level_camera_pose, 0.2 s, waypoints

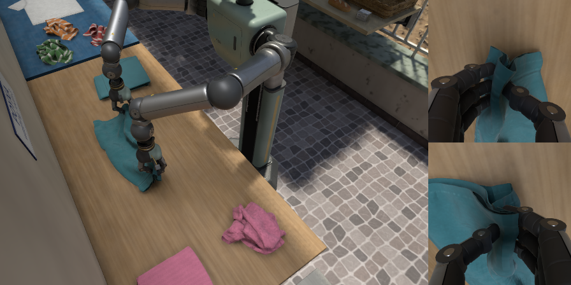R -415 967 989, 0 100 0, 94 0 33, 1, tips 0 -7 142, 23 11 147, 0 12 147, -23 12 147. L -247 972 668, -1 100 0, -90 -1 -44, 7, tips 0 10 144, 23 -14 147, 0 -14 147, -23 -13 148. Base. Camera 1898, -1 77 64, 100 1 0
R396742497500600500594500533001t500500500i500500500m500500500r500500500 L438743417499600500410499456007t500500500i500500500m500500500r500500500 B500500500

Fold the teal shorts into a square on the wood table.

R392735496498600499593502536000t500511495m500485493r500499500 L437736416498600498411497454000t500486494i500502500m500517492r500502500
